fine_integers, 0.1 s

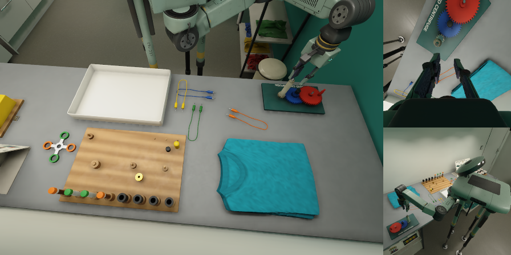R 563 367 195, 0 1 -100, 98 21 0, 31. Base. Camera 875 -183 720, -42 14 -90, 33 95 0
56271,36726,19452,-19727,-24398,-63,3093,0,0,0

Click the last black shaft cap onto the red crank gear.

56961,30056,19352,-19695,-24439,68,3093,7,7,1
